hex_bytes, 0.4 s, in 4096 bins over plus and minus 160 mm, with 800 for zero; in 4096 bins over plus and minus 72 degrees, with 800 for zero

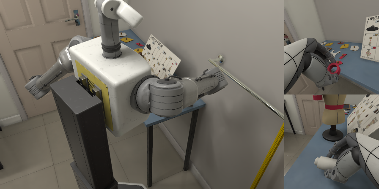R 103 1054 1177, -50 85 -16, -34 -2 94, 28, tips 15 27 134, 27 71 135, 7 72 135, -11 47 60. L -340 916 1477, 45 86 23, -14 32 -94, 28, tips 15 -30 134, 25 -74 135, 7 -74 135, -11 -46 60. Base. Camera 1916, -1 64 77, 100 1 0

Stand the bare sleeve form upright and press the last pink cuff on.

7E27FA83E800800800DF18008008008008008008008008008008008008058037FD800800800DF9800800800800800800800800800800800800800800800
